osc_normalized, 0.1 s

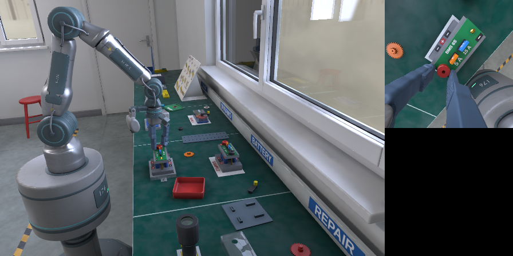R 406 50 94, -6 -4 -100, -83 -55 8, 31. Base. Camera 647 -1026 629, -7 92 -39, 100 5 -5

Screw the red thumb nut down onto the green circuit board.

[0.009, -0.020, -0.001, -0.002, -0.003, 0.300, 0.57, 0.000, 0.000, 0.000]
